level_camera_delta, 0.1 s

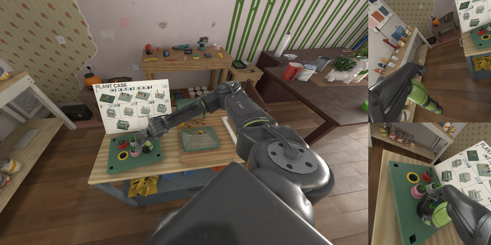R -198 563 343, 0 100 -2, -87 1 49, 34, tips 14 22 124, 24 72 125, 7 72 125, -10 42 56, -22 42 51. L -492 282 -144, 0 100 0, 63 0 -78, 96, tips 15 12 123, 21 -106 124, 4 -106 125, -13 -107 122, -28 -104 102. Base. Head -39 48. Camera 626, 0 74 67, 100 0 0

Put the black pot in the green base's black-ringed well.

R500510499500500500486t501507499i499496499m500497499r499500501l501499501 L500500500
